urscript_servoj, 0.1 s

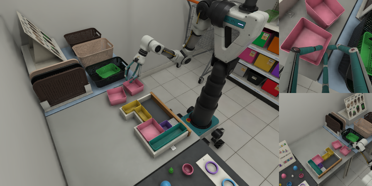R joints -2 14 7 129 17 -92 90, 506 -345 45, 55 4 -83, 7 -100 0, 18, tips 0 -16 200, 13 8 199, -13 8 199. Torso joints 390. Base. Camera 938 467 829, -38 -60 -70, -84 54 0
servoj([-0.0429, 0.2361, 0.1291, 2.2544, 0.3001, -1.6091, 1.5646])
rq_move(228)
set_thumb([0.000, -0.016, 0.200])
set_index([0.013, 0.008, 0.199])
set_middle([-0.013, 0.008, 0.199])
set_torso([0.390])
set_base([0.000, 0.000, 0.0000])

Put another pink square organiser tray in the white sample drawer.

servoj([-0.0456, 0.2363, 0.1233, 2.2535, 0.2880, -1.6033, 1.5630])
set_thumb([0.000, -0.016, 0.199])
